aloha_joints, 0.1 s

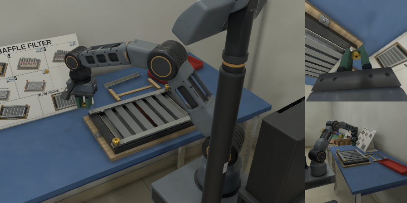R joints -28 33 75 0 72 -105, 530 251 77, 0 -1 -100, 73 68 -1, 23. Torso joints 394. Base. Camera -434 637 766, 67 -49 -56, -58 -81 1
[-0.491, 0.582, 1.301, -0.003, 1.265, -1.827, 0.25, 0.394, 0.000, 0.000, 0.000]

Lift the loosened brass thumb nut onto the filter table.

[-0.507, 0.606, 1.261, -0.001, 1.281, -1.411, 0.00, 0.394, 0.000, 0.000, 0.000]
